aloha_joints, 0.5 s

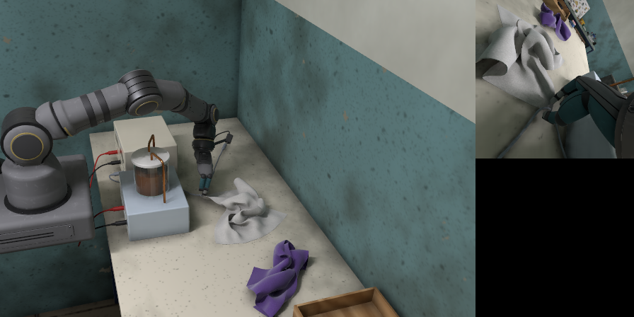R joints -2 70 38 70 122 -90 -28, 486 104 22, -10 3 -99, -23 -97 0, 11, tips 12 23 104, 13 55 106, 5 37 62. Torso joints 582. Base. Camera 178 -1083 836, 28 82 -50, 95 -30 4
[-0.029, 1.214, 0.656, 1.215, 2.130, -1.567, -0.494, 0.13, 0.012, 0.023, 0.104, 0.013, 0.055, 0.106, 0.005, 0.037, 0.062, 0.582, 0.000, 0.000, 0.000]

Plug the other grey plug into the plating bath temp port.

[-0.027, 1.233, 0.645, 1.215, 2.125, -1.558, -0.485, 0.14, 0.012, 0.023, 0.104, 0.012, 0.056, 0.105, 0.006, 0.037, 0.062, 0.582, 0.000, 0.000, 0.000]
